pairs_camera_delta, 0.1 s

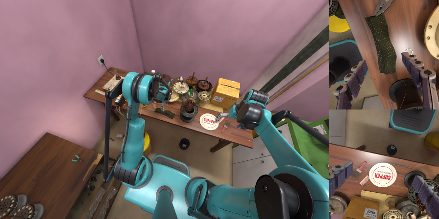R 384 93 680, 0 54 84, -95 -27 17, 116. L 2 -32 968, 0 54 84, 39 -78 50, 74. Camera 918, 0 -54 -84

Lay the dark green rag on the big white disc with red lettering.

R: position x=+0 y=+0 z=+0 | L: position x=-4 y=+21 z=+35 rotation rx=-0.1 ry=-0.1 rz=+0.0
